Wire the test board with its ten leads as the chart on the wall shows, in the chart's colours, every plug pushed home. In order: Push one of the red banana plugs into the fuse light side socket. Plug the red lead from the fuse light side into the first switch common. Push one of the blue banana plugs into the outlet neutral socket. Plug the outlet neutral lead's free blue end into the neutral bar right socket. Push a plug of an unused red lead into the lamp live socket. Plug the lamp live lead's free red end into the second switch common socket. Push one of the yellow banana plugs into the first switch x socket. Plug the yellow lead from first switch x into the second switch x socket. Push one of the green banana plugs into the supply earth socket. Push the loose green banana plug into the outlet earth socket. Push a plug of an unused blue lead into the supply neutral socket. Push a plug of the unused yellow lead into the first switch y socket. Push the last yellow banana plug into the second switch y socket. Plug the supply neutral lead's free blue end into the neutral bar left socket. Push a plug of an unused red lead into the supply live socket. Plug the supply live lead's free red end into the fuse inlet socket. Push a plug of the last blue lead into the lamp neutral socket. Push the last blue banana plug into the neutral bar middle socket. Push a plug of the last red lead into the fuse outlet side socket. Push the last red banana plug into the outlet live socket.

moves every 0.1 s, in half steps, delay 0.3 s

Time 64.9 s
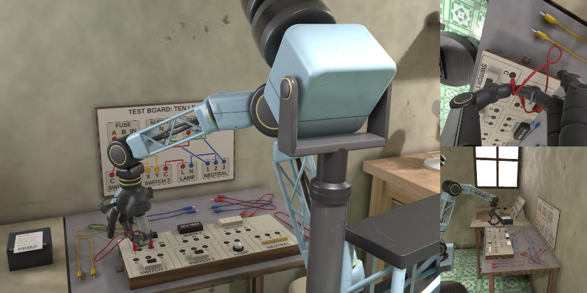C516 R441648526501600504435497576004t500484658i530595676m500512661r470595676e535540469

R500512500
R500510500
R500510500
R500510500
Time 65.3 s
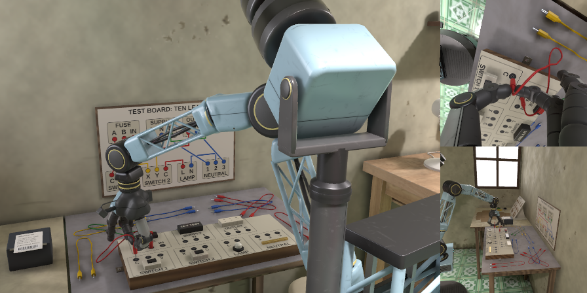C516 R441650526503600506435497576004t500484658i530595676m500512661r470595676e534541470

R500508500
R500506500
hold
hold
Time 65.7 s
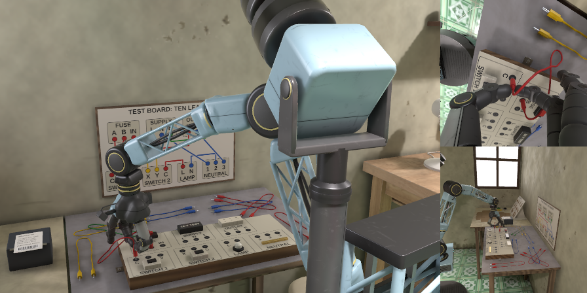C516 R441652526503600506435497576004t500484658i530595676m500512661r470595676e533541470

hold
R501506501
R501510501
R501514501
R500516500
R500514500
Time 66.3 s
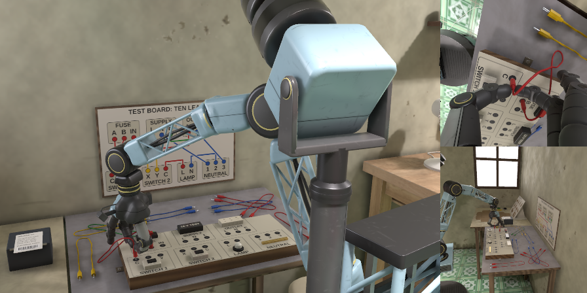C516 R441653526503600506435497576004t500484658i530595676m500512661r470595676e533541470

R500518500
R500520500
R500520500
R500518500
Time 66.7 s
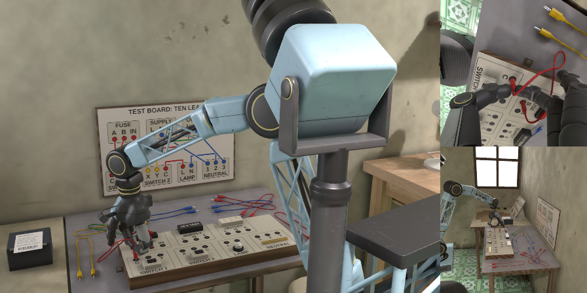C516 R441654526502600506435497576004t500484658i530595676m500512661r470595676e533541471

hold
hold
hold
R500504500
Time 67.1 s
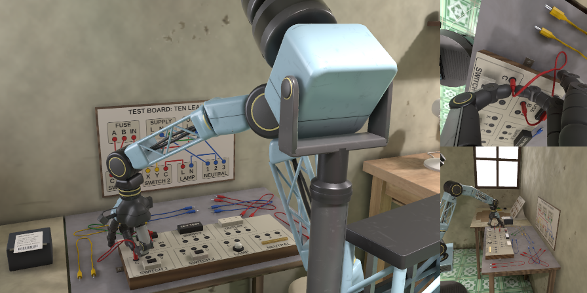C516 R441656526502600506435497576005t500484658i530595676m500512660r470595676e532541471

R500500500t500512494m500481489
R500498500t500504498m500493497
Rt500499500m500500499
Rm500501500
Rt500499500
Rt500498500m500502500
Rt500496500m500504500
Rt500493500i500510495m500508500r500510495
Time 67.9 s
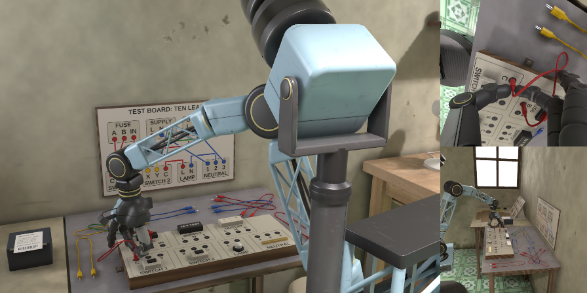C516 R441656526503600506435497576006t500483658i530595676m500512661r470595676e532541471

Rt500495500i500517491r500519489
Ri500517490r500520488
Ri500516489r500518488
Ri500513490r500511492
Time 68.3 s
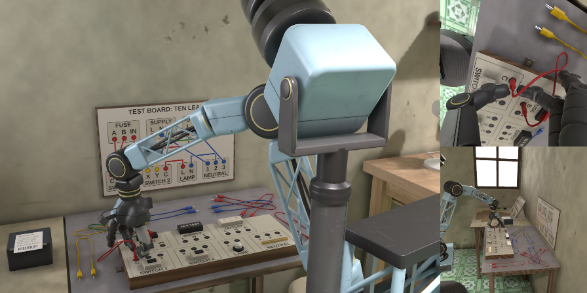C516 R441656526503600506435497576018t500478658i530604672m500519661r470604671e532541471

Ri500510493r500507494
Ri500506495
Rt500501500r500504496
hold
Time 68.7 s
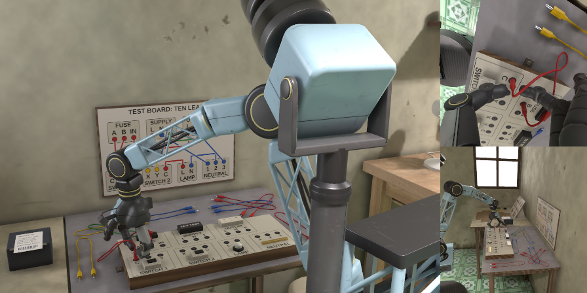C516 R441656526503600506435497576020t500477658i530622659m500520661r470621660e532541471

hold
R503494500t500497500m500503499r500503497
R504490502t500493500m500507499
R507482504t500490501m500510500
R507478507t500489501m500511500r500503497
R510474510t500489505m500511505
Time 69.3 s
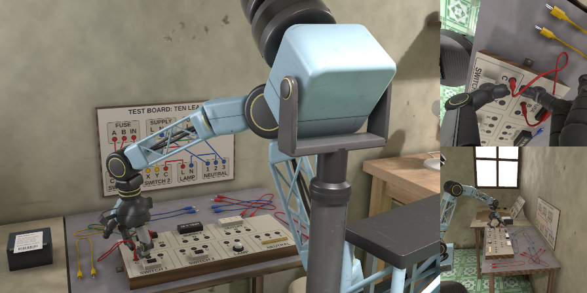C516 R441655526503600506435497576021t500477658i530624657m500521660r470621660e533541471

R511472512t500489508m500511509r500503497
R514470512r500503497
R514466512t500499501m500498496r500506495
R515462513t500508493m500491492
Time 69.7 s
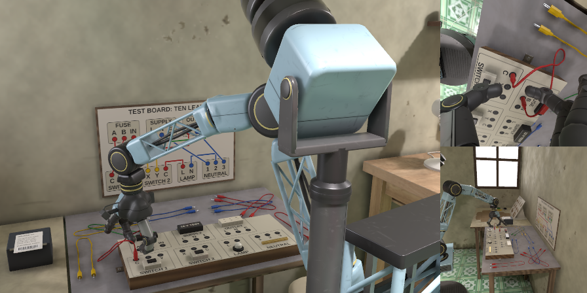C516 R443651527503600506435497576045t500465660i530624657m500533661r470619662e534541470

R515456519t500512492m500489493
R519456537500498500500t500512494m500490498
R525462559t500506497m500490499
R533476581499496501500m500495500
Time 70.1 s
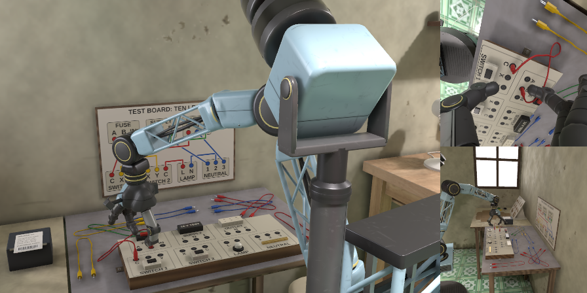C516 R446645529503600506435497576050t500461664i530624657m500535663r470622660e537539469

R539488593499494501500t500501500m500495500
R541496602499494501500t500504501
R541500602499494501500t500502500m500498499
R541500602497494503500t500506498i500496504m500491496r500498502
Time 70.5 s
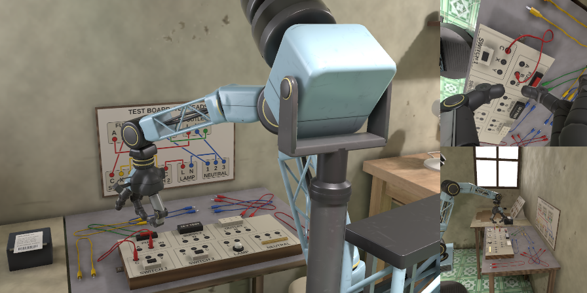C516 R451637540502600506434497575029t500472657i530624657m500524660r470624657e539539470

R543502603498494504500t500502500i500501500m500499500r500500499
R543502603500494503500t500501500i500501500m500498500
R541504602500494503500t500501501m500504502r500502498
R538510599499494501500r500505496
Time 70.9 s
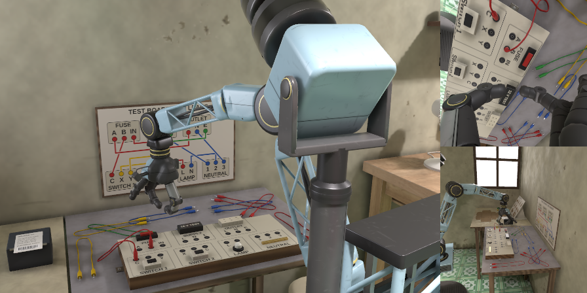C516 R459637560500600504431497572021t500474657i530624658m500519659r470624658e539542479

R537522594i500501499
R533538579501498501500r500503497
R527550560501498501500
R516558534
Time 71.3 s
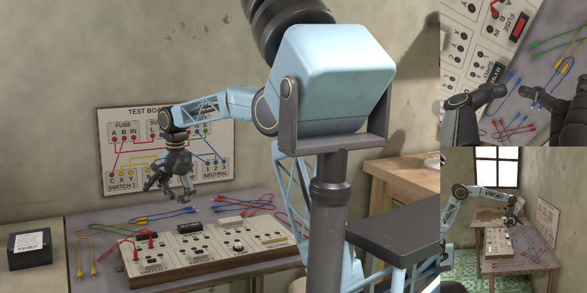C516 R467637580498600502428497569020t500476658i530624657m500520660r470622660e538546489

R507566516
R501570501
R499568499
R499558499
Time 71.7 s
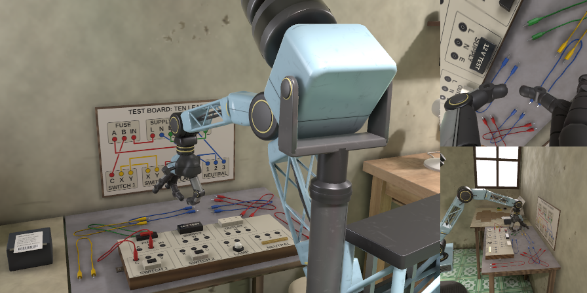C516 R473646593498600502426497568021t500477658i530625657m500521660r470625657e537551499

R499544499
R501526499
hold
hold
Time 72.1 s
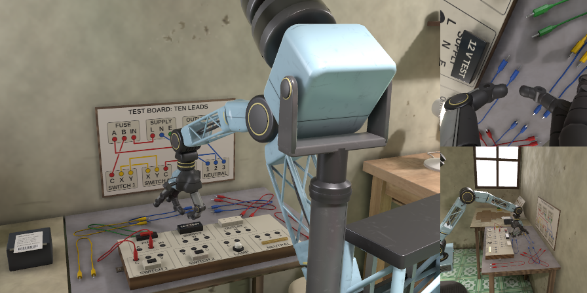C516 R473660593498600502427497568021t500477658i530625657m500521660r470625657e535553502

hold
hold
R499514501
R499528501
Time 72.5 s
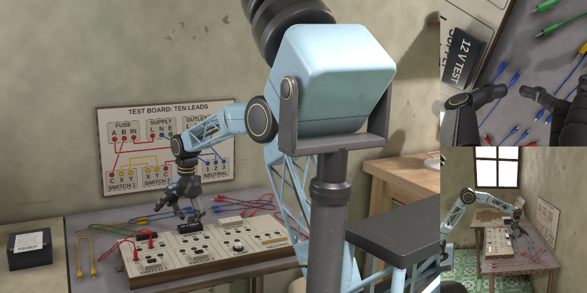C516 R473663593498600503427497568021t500477658i530625657m500521660r470625657e535553502

R500538500
R501532499
R500524500
R499520499
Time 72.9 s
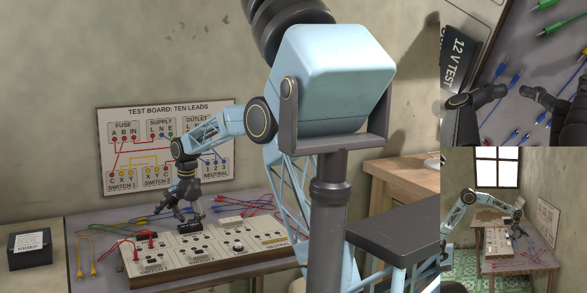C516 R473667593498600502427497568021t500477658i530625657m500521660r470625657e535554503

R499508499501500501500
hold
hold
hold
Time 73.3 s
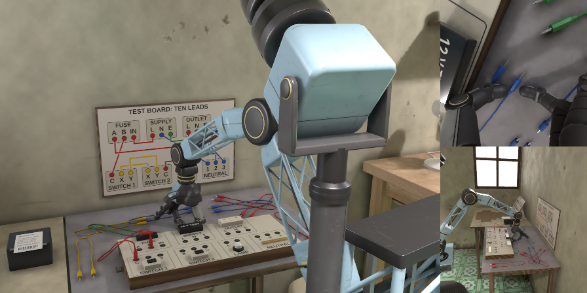C516 R473671593498600502426497567020t500477658i530625657m500521660r470625657e534555505

hold
R500502497
R500500494
hold
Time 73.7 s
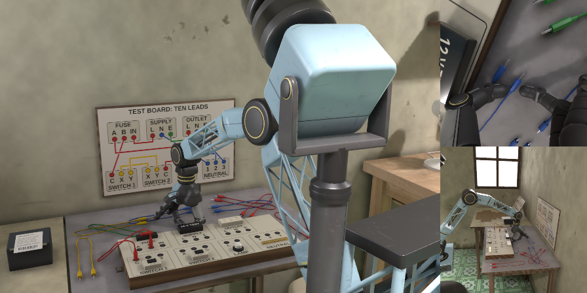C516 R473671593498600502426497567020t500477658i530625657m500521660r470625657e534555505

hold
hold
Rt500503500m500497500
Rt500504500m500495500
Rt500504500m500495500
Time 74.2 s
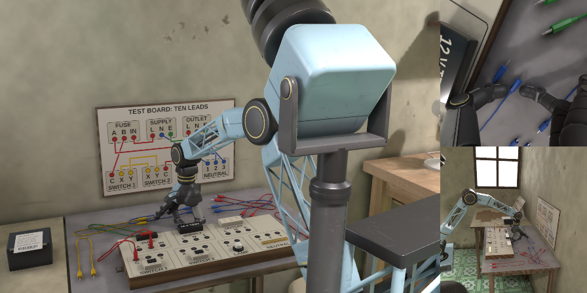C516 R473671593498600502426497567019t500478658i530625657m500521660r470625657e534555505

R499502499t500504500m500495500
Rt500503500m500495500
Rt500499500m500499499
Rt500502499i500496503m500495498r500496503
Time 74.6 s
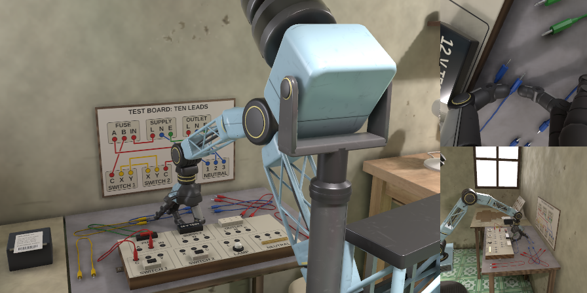C516 R473671593498600502426497567012t500481658i530625657m500517660r470625657e534555505

Rt500503498i500493506m500494497r500493506
Ri500492506r500493506
Ri500492506r500492506
Ri500492506r500492506
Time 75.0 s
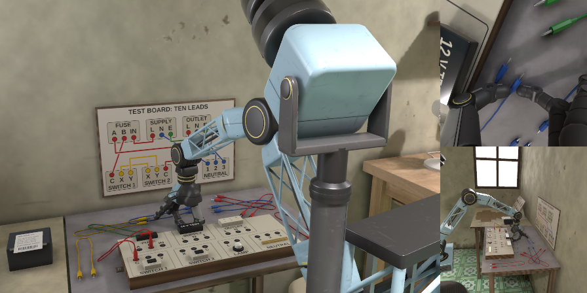C516 R472671593497600502426497567009t500482658i530623658m500515660r470624658e534555505

Ri500492505r500492506
R501502499500500500500i500492505r500492505
Ri500492505r500492505
Ri500493504m500496498r500492505
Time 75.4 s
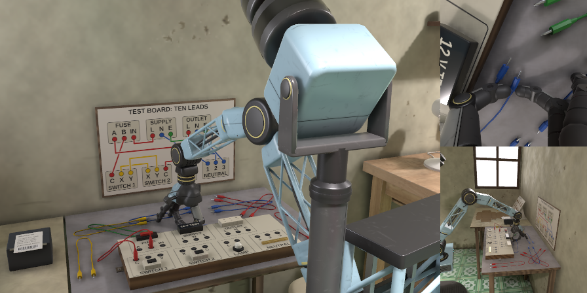C516 R472671593497600502426496567006t500483657i530614665m500513659r470616664e534555505

Ri500493504r500492505
R501504499i500493504r500492505
hold
Ri500494504r500492505
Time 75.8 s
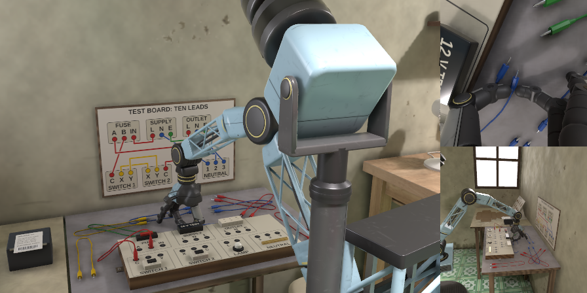C516 R472670593496600503426495567006t500483657i530608669m500512659r470612667e534554504

hold
hold
Ri500494503r500492505
Rt500504499i500496502m500494497
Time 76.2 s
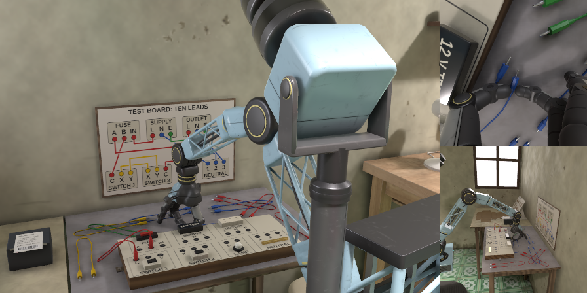C516 R472670593496600504426495567006t500483657i530606670m500512659r470610668e535554504

R501504499t500507497m500489494
R501502499t500510495i500494503m500485491r500492505
R501496499i500492504
R501486499i500492504r500492505
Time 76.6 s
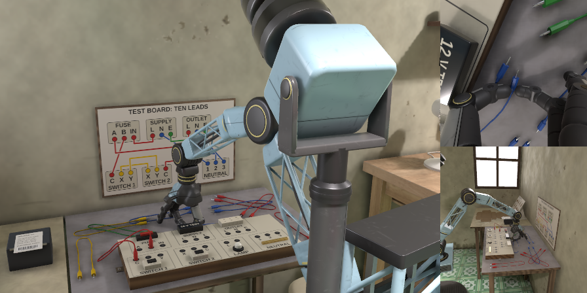C516 R472670593496600504426494567005t500484657i530605671m500512659r470609668e535554504

R500472500496500496500i500493504m500484491r500492505
R497456503496500496500i500495503m500485492r500493504
R494440503t500506497i500496502m500489495
R493428504t500504498m500493496
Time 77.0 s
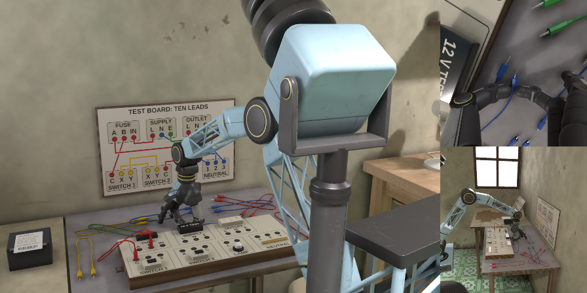C516 R472668593497600503426495567004t500485657i530599674m500512659r470603672e535554503

R491414505504500502500r500498500
R491406505508500503500
R491398503513500507500m500493496r500498501
R491396503515500510500r500498501
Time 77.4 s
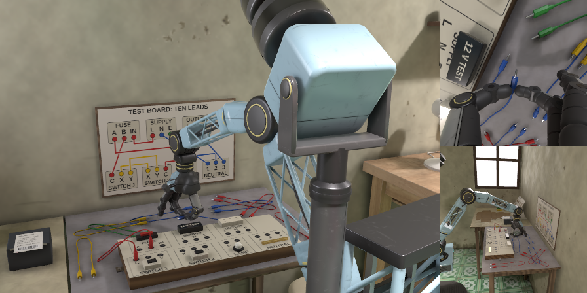C516 R471658593498600502426497567004t500484657i530595676m500512660r470598675e535553502

R493396504518502510500
R493396504517502509500
R493394504517500509500
R494394503517500512500
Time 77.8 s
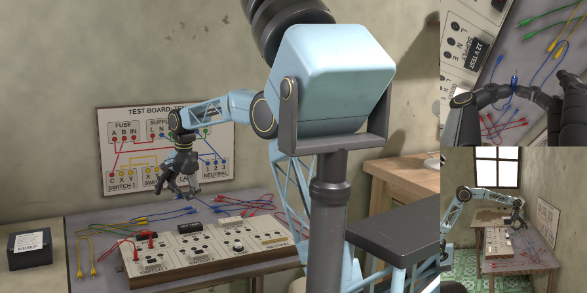C516 R469636594493599511427487567004t500484658i530594677m500512660r470595676e540547492

R496394501517502512500
R496394501517502512500
R494396503518502510500
R496396501520502512500
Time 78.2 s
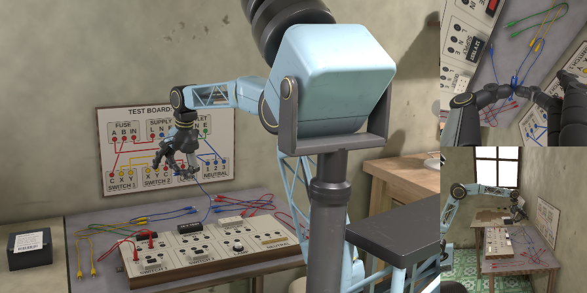C516 R468615595486596523428474565004t500484658i530594677m500512660r470595676e544542484

R496396501520502512500
R497398503517500512500
R497398503514498509500
R499402501513498507500
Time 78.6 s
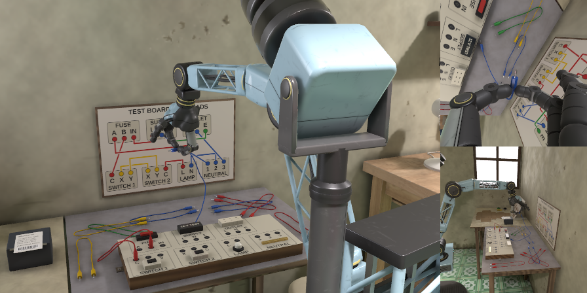C516 R467594596479591535432461562004t500484658i530594677m500512660r470595676e548539477

R500404500511498509500
R500404500511498509500
R501404501511498509500
R500406500511500509500
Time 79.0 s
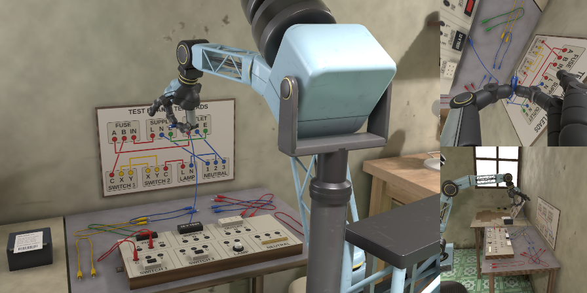C516 R466574596474586543434451557004t500484658i530594677m500512660r470595676e549538474

R500406500511500509500
R500410500510498507500
R499424501508498506500
R501444501507498504500
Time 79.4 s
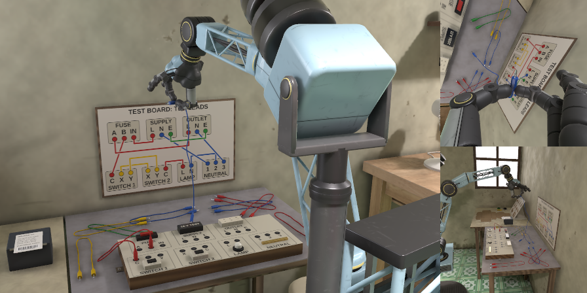C516 R466557596469582549436444553004t500484658i530594677m500512660r470595676e550538473

R500470500m500492496
Rm500493496
hold
R500500500
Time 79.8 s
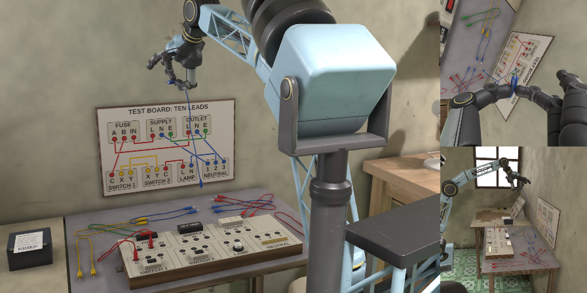C516 R466541596465577553438439549004t500484657i530594677m500512660r470595676e549539475

hold
hold
hold
hold
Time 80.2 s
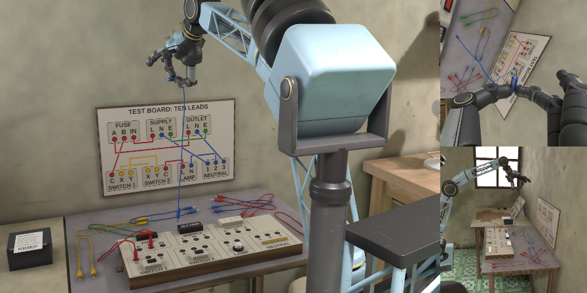C516 R466540596464577553438438548004t500484657i530594677m500512660r470595676e549539475

hold
hold
hold
hold
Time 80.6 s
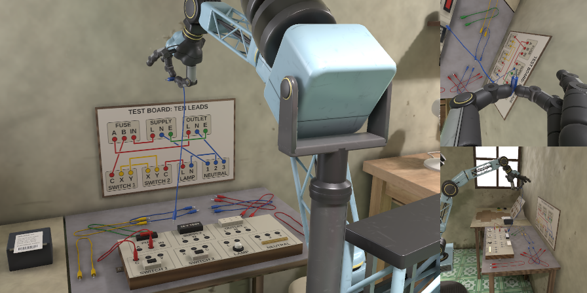C516 R466540596464577553438438548004t500484657i530594677m500512660r470595676e549539475

hold
R511502520506500497500
R523504542511498495500
R536508567517494492500
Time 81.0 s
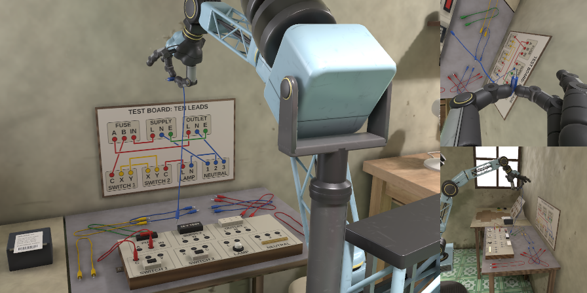C516 R466540596464577553438438548004t500484657i530594677m500512660r470595676e549539475

R543508578519494491500
R546510583521494491500
R546512583523494492500t500504498m500494497
R545514570520492492500t500505498m500492496
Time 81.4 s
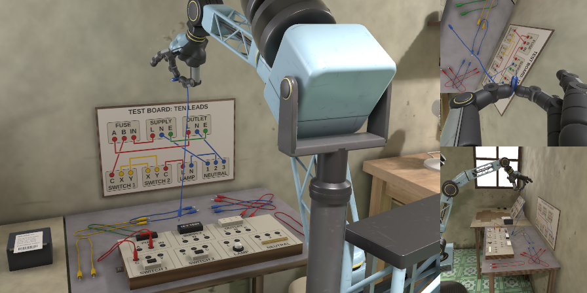C516 R470540604466574557435437543004t500484657i530594677m500512660r470595676e549539476

R544520552513492490500t500505497m500491495
R538532517500490486500t500506496m500490494
R533544485491490481500t500507496m500488493
R529552464482490478500t500508495m500487492
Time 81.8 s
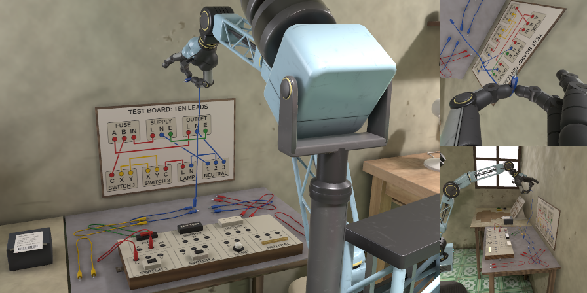C516 R479543620467568565430436531004t500484658i530594677m500512660r470595676e551540480

R527554455477490478500m500486492
R527558455474490478500t500509495
R528562454472488477500
R528572454471482478500
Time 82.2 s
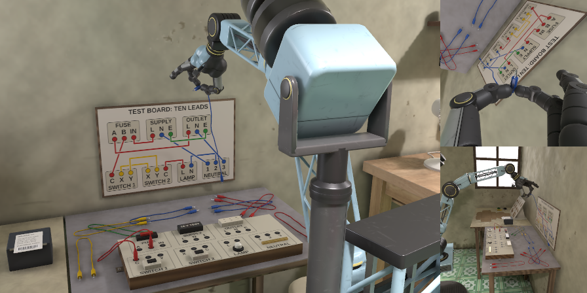C516 R486551619471574560421446528004t500485657i530594677m500512660r470595676e553540480

R528582454468478478500
R529590455467476479500
R529592455465474478500
R529594455467474477500
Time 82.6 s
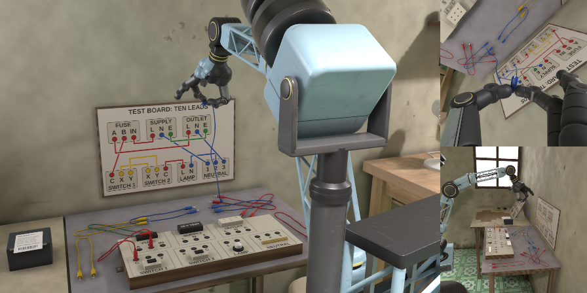C516 R492566608479589541410466527004t500485657i530594677m500512660r470595676e554540481

R529594458469476477500
R531590460472476477500
R531584465481478480500
R526576481500478489500
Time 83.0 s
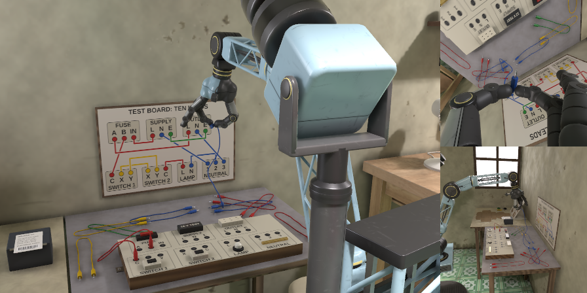C516 R498584599487598518403484516004t500485657i530594677m500512660r470595676e554541484

R521568496520476501500
R518570508532476511500
R517580515539478518500
R515588516542480521500
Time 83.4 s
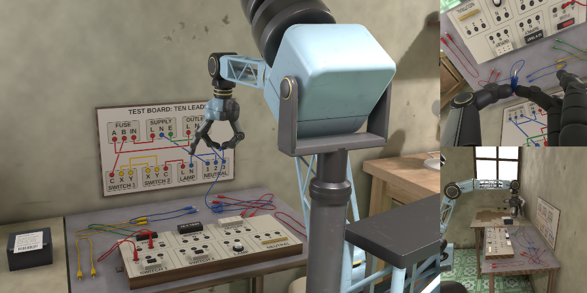C516 R504599594496600508400496504004t500485657i530594677m500512660r470595676e554540483

R515586516540480522500
R512584516538484522500
R514580515535486522500
R514576512529488519500
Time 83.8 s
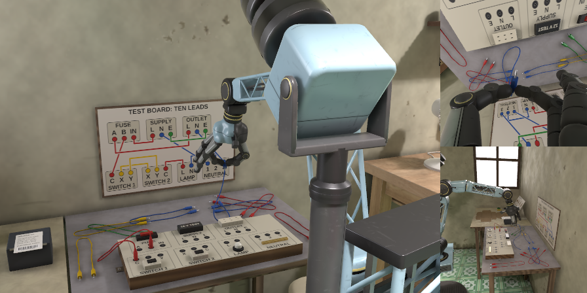C516 R507617597482593533402487484004t500485657i530594677m500512660r470595676e561535467

R514572512524492516500
R511570512518494513500
R508566509512496510500
R507564507e498506530
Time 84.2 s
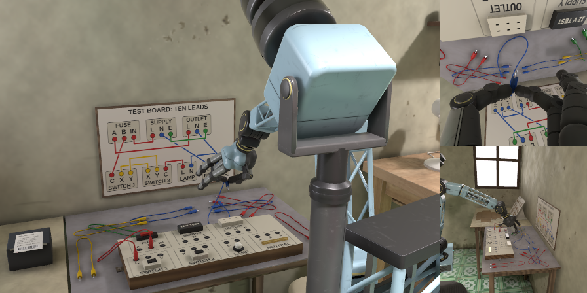C516 R508631599468582547406479472004t500485657i530594677m500512660r470595676e563535464

R504560504503500503500t500508496e492506530
R500552500t500507496m500488493
R503542500t500504498i500499500m500492496r500499500
R503534500m500493496
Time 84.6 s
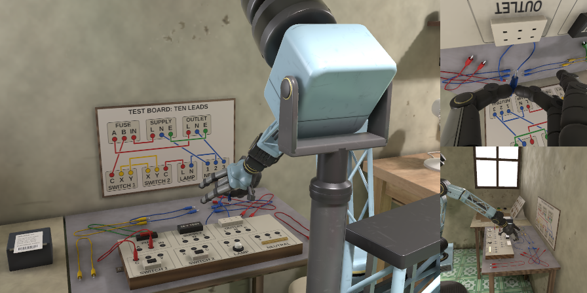C516 R510646602460575553409476467004t500485658i530594677m500512660r470595676e564536470

R500520500
Ri500501500
hold
hold
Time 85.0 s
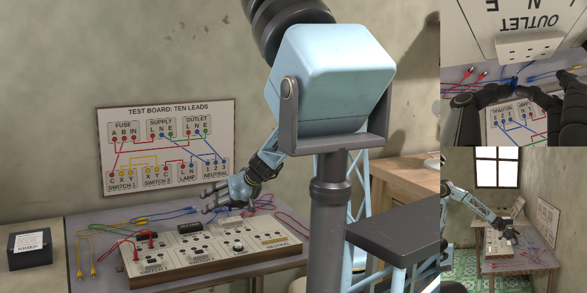C516 R510654602460574554409475467004t500485658i530593677m500512660r470593677e564537474

Rt500503498m500494497r500501500
Rt500503499i500502499m500495498r500503499e492500497
Rt500502499i500505497m500496498r500506498
Ri500508496r500507496
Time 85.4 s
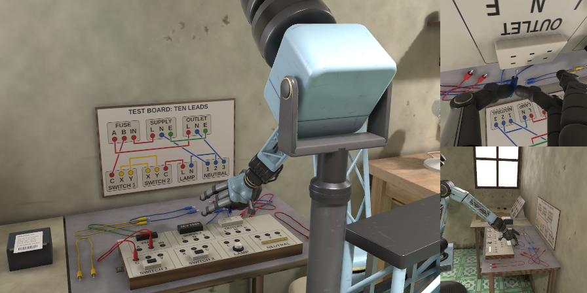C516 R510655602460574554409475467004t500485658i530594677m500512660r470594676e564537474

Ri500509495r500508496e490500498
Ri500508496r500508496
R500506497503500500500i500507496r500507496
R506514494i500505497r500504497
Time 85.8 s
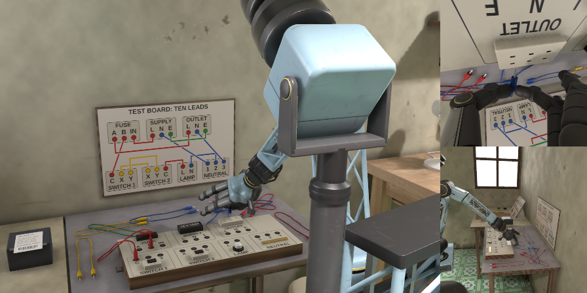C516 R510655602460574554409475466004t500484658i530599674m500512660r470599674e563537474

R507520493504500502500
R507520493504500502500
R509518492504502502500i500502499r500502499
R506512486
